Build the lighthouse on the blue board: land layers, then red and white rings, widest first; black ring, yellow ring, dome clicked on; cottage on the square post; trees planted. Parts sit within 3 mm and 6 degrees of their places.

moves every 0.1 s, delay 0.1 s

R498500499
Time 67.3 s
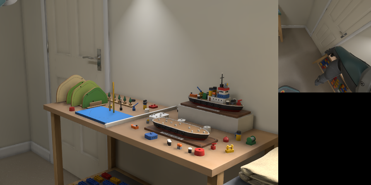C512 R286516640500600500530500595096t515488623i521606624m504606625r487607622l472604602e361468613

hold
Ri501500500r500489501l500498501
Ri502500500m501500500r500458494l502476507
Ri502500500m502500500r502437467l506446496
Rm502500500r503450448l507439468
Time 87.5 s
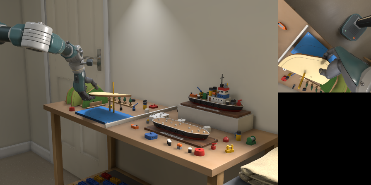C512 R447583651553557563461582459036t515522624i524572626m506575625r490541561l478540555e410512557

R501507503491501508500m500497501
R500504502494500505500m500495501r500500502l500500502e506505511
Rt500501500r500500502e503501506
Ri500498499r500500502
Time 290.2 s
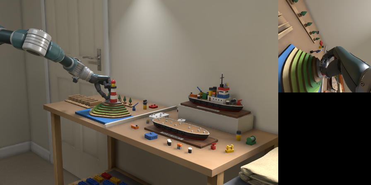C512 R463593674548582468576480562016t515529624i524559625m507561625r490543556l478541551e395520604

hold
R498500500500501500500t501507498i499496498m500498499
R498501500t500502500i500499500m500499500
R499501500t500499500i500501500m500501500
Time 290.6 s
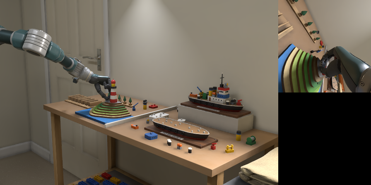C512 R463593674548582468576480561016t515529624i524559625m507561625r490543556l478541551e395520604

Rt500499500i500501500m500502500
Rt500498500i500502500m500502500
Rt500497500i500503500m500503500
R498499499t501493500i500508500m500506500r500499502l500499501
R498498500t501490500i500510500m500508500r500498504l500499503
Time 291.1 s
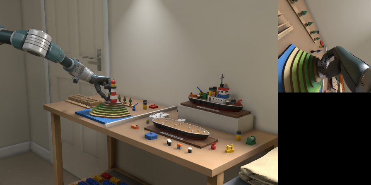C512 R463593674548582468576480561021t514527624i524563626m507565625r490543556l478541551e395521605

R499493500t501490500r500499503
R499487500t501492500r500499506l501499505
R501477503502501501500t500498500
R503471509504503503500t500504500i499500500r500500504
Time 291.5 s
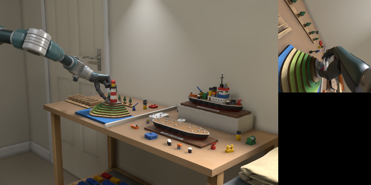C512 R463590674547582468577480561040t515517624i524572626m507572625r490541562l478540556e395520604

R508470518507506506500r500500502l500500502
R512475526510508509500r500500502
R517484529512509511500l500500502
R521494529513509512500
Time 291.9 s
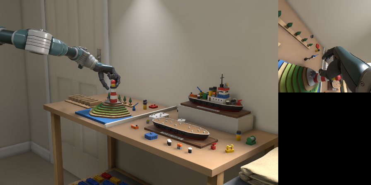C512 R467580683536590474584482552036t515521624i523572626m507572625r490541565l478539558e396520607

R525504527513510511500l501500501e509517534
R528511525512510510500r500499501e509517540
R529515524512510510500
R529517524512509511500
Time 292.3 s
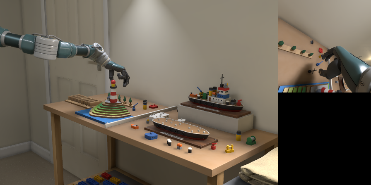C512 R477582695516598487592490537036t515521624i523572626m507572625r490540566l479539560e399527621

R527516523512509510500
R523515520510508508500
R514514512507506505500
R505513504504503502500
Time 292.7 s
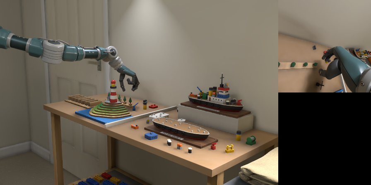C512 R488590705500600501597499525036t515521624i523572626m507572625r490540566l479539560e400533641

R500508499
hold
hold
hold
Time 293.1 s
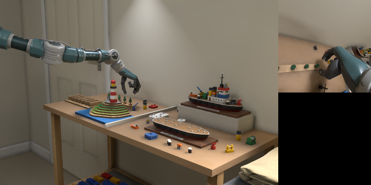C512 R489593705499600503597500523036t515521624i523572626m507572625r490540566l479539560e400534646

hold
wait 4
R497505500500500501500t500504500i500494500m500495500
R497513501
R497519502t500504500i500494500m500495500
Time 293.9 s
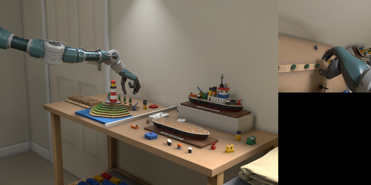C512 R488595706498600503597501523031t515523624i523569626m507569625r490540566l479539560e399535647

R497522501t500504500i500494500m500495500
R497519500i500494500m500495500
R497514499t500504500i500494500m500495500
R497506499t500504500i500494499m500495500
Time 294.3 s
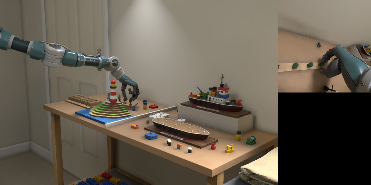C512 R488603706498600503597501523020t515527624i523561626m507563625r490540566l479539560e398538651

R497502499t500504500i500494499m500495500
Rt500504500i500496500m500495500
Rt499504500i500501500m499500500
Rt499504500i500501500m500501500
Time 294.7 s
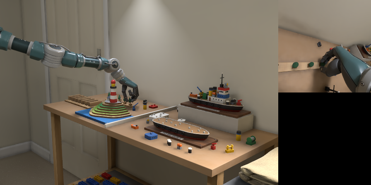C512 R488605706498600503597501523011t516532624i524557626m507558626r490540566l479539560e397539652

Rt500503499i499497499m500497499
Rt501507498i499492498m500493498r500501498l500500498
Rt502511496i498490497m499490496r500500497
Rt501512496r500500497l501500497
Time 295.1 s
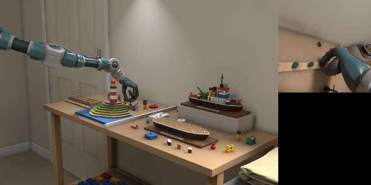C512 R488605706498600503597501523008t515533624i524556625m507558626r490540565l479539559e397539652

R497498499t501513496r500500497
R497497499r500500497l501501498
R497492499r500500497l500500498
R497485499500501500500r500500497l500500498
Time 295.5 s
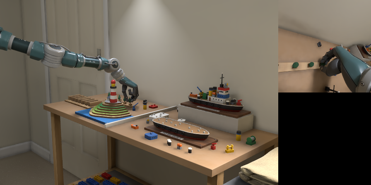C512 R488604706498600503597501523007t515534624i523555625m506557625r490540562l479540556e397539652

R497474499500502500500
R497463499500503500500m500493497r500501497l500501498
R497453499500504500500
R495447497500505500500e506478486
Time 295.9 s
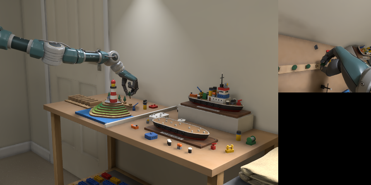C512 R488593706498600503598501520007t515534624i523555625m506556625r490540558l479540553e399536648

R487446491500508500500r500501498l500501498e506479477
R479450483500511500500
R472458476500515500500
R467464472500517500500r499502499
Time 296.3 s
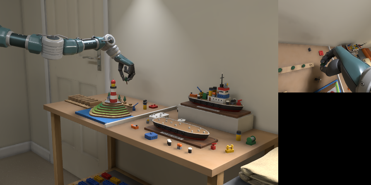C512 R483572701499600503600500507007t515534624i523555625m506556625r490541556l478541551e401528637

R464467470500517501500
R463468469500517501500
R463468469499518501500
R464470469499518501500
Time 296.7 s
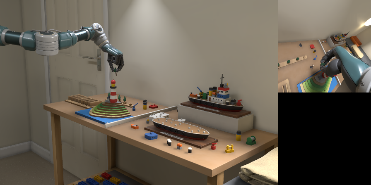C512 R469558688501600503598500483007t515534624i523555625m506556625r490543556l478542551e400522621

R469478467500519501500
R475490465500519501500
R485507463499519501500
R494522462499519501500
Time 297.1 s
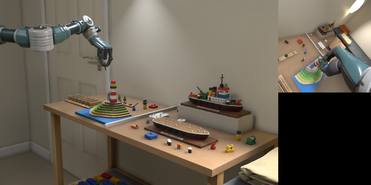C512 R457551674501600503590500457007t515534624i523555625m506556625r490543556l478542551e398517610

R501535464499518501500
R505542468500517500500
R504549476500514500500
R502552484500511500500
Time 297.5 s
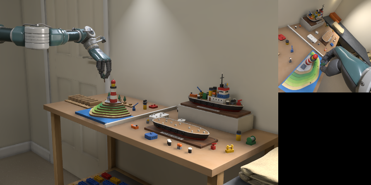C512 R459566660501600502577501436007t515534624i523555625m506556625r490543556l478542551e395515604

R500551492499507500500
R499546497499505500500
R498534499500503500500
R498521500500502500500e502504506
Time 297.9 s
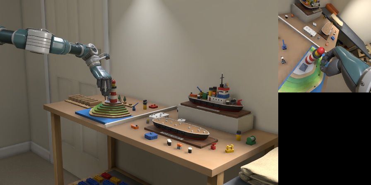C512 R460587658500600502570501428007t515534624i523555625m506556625r490543556l478542551e396519607

R499509499e502502505
hold
hold
hold
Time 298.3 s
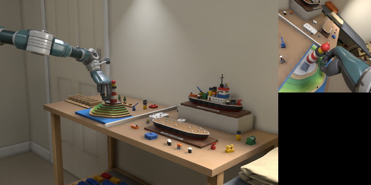C512 R460591657500600501569501427007t515534624i523555625m506556625r490543556l478542551e396521608

hold
hold
R498499500
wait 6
R499499500
hold
hold
R499499500
hold
hold
R499501499503500501500
R500502499506500503500
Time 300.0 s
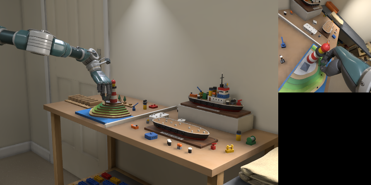C512 R460591657500600501569501427007t515534624i523555625m506556625r490543556l478542551e396521608

R501503498508500505500
R501503497508500505500t501514495m500494497
R500503498
R499503499502500501500
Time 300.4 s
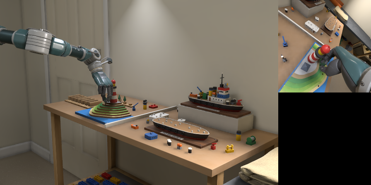C512 R461593657494599511569512428007t515534624i523555625m506556625r490543556l478542551e396519606

R499503500
R499503499
R498504500
R498505500
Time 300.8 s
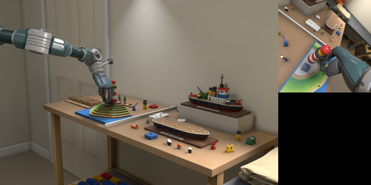C512 R461594657493599513568514428007t515534624i523555625m506557625r490543556l478542551e396519606

R499499500
hold
hold
hold
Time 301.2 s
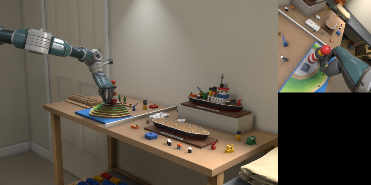C512 R461594657493599513568514428007t515533624i523554625m506556625r490543556l478542551e396520606

hold
hold
R498497499
R498494499
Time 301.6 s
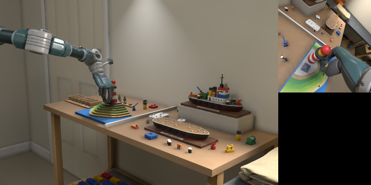C512 R461594657493599513568514428007t515533624i523554625m506556625r490543556l478542551e396520606

R499492500
R499492500
hold
R499497500
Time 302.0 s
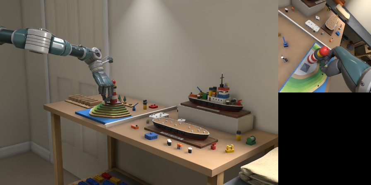C512 R461592657493599513568514428007t515533624i523554625m506556625r490543556l478542551e396519606

hold
hold
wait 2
Rt503515495m499494498
hold
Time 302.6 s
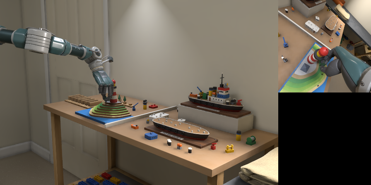C512 R461591657493599513568514428007t515533624i523554625m506556625r490543556l478542551e395519606

hold
R498500500
R497503500
R497505500
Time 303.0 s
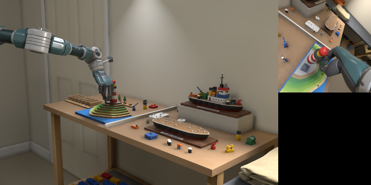C512 R461591657493599513568514428007t515534624i523555625m506556625r490543556l478542551e395519606

R498505500
R498503500
R498503500
R498503499
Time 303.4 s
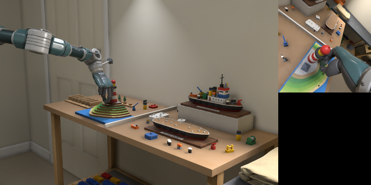C512 R460593657493599513568514428007t515534624i523555625m506556625r490543556l478542551e396519606

R499503499t502514496
R499503500
R498502500
R498501500500500500500
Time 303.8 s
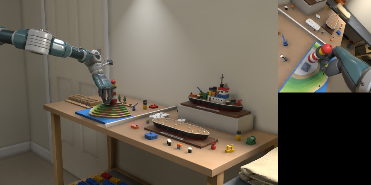C512 R461595657493599513568514428007t515534624i523555625m506556625r490543556l478542551e396520606

hold
hold
hold
Rt501509498i499495499m500496499
Rt500501500i500499500m500499500
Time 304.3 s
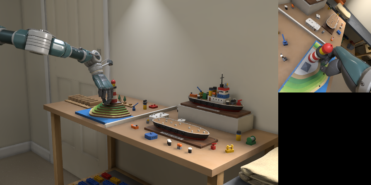C512 R460596657493599513568514428007t515534624i523555625m506556625r490543556l478542551e396520607

Rt500499500i500501500m500501500
Rt500499499m500501499
Rt500499499i500502499m500502499
Rt500498500i500503500m500503500
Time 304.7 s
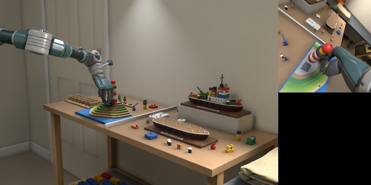C512 R460595657493599513568514428011t515532624i524556626m506558625r490543556l478542551e396520607

Rt500493500i500511499m500510500r500498502l500499502
Rt500489500i500515500m500513500r500499504l500499503
Rt500492500i500512500r501497505l501497504
Rr500499506l501499505
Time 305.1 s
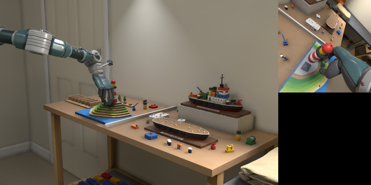C512 R460595657493599513568514428031t515523624i524569625m506569625r490541559l478540553e396520607

Ri500501500m501501500r500500504
Rr500501503l500500503
Rr500500502
R499498500r500500502l500500502
Rl501500501
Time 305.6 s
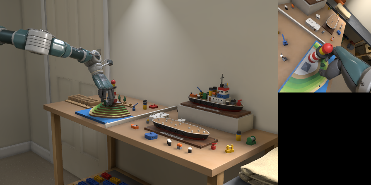C512 R460595657493599513568514428036t515521624i524572625m507572625r490541564l478539558e396520607

Rr500500501
R498496500
R498490499
R498479499500499500500
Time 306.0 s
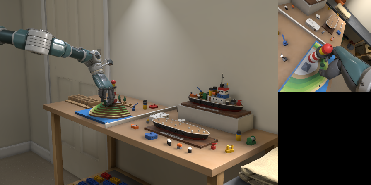C512 R460595657493599513568514428036t515521624i524572625m507572625r490541566l479539559e396520607

R499465500500497500500
R499454501500496500500
R499447500500496500500
R499445501500495499500
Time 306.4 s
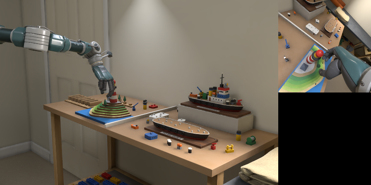C512 R461582657493599512571514431036t515521624i524572625m507572625r490541566l479539559e395516604

R500445503500494499500
R502452511500492499500
R508466526499487499500
R513482540499483498500
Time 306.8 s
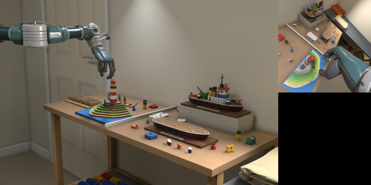C512 R461560659493599512577513437036t515521624i524572625m507572625r490541566l479539559e394513602

R516496549499481497500
R516504550499481497500e511515535
R515510548499481497500
R514515544500482497500
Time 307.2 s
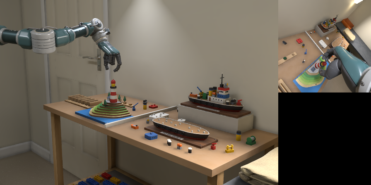C512 R467557677493599508591510459036t515521624i524572625m507572625r490541566l479539559e399519616

R513522541500482497500
R513527539500481497500
R512533537500481497500
R511537534499481496500
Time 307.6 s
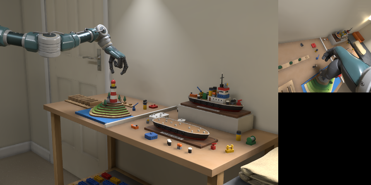C512 R473565695495600506599506484036t515521624i524572625m507572625r490541566l479539559e401525629

R510540533499481496500
R509541531500482497500
R507540526500484498500
R505536518500488498500
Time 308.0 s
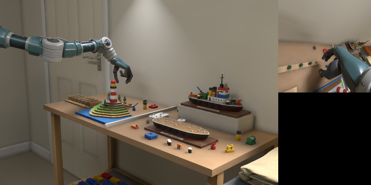C512 R478581709497600504599502511036t515521624i524572625m507572625r490541566l479539559e400532640

R502527509500493498500
R499517502501497498500
R498507498501499499500
hold
